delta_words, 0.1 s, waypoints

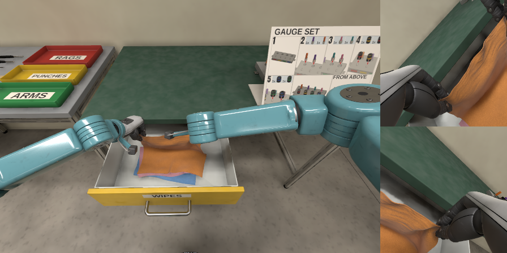R 33 469 368, 1 100 9, 17 -9 98, 0, tips 13 46 124, 22 51 126, 4 46 122. L -182 482 369, 3 99 14, -25 14 -96, 0, tips 13 -44 124, 23 -50 126, 3 -47 124. Base. Head 0 49. Camera 1311, 0 75 66, 100 0 0

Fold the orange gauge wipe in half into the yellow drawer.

R right 2 up 8 away 16 tipaway 3 ccw 13t505527486i497478489m501495497 L up 10 away 14 tipaway 2 ccw 1 tipright 1t505473486i495521489m502507495 E503500
